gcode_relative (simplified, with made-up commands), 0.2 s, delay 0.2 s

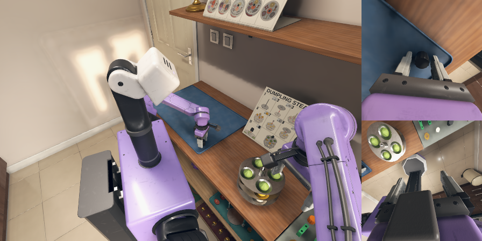R 369 -209 398, 0 0 -100, 0 -100 0, 94. L 349 330 22, 0 0 -100, -75 -66 1, 50. Base. Camera 70 -373 863, 17 73 -66, 94 -31 -10

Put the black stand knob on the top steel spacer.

T2 G91 G1 X0.1 Y0.1 Z9.7 A0.0 B0.0 C0.0 S0.0
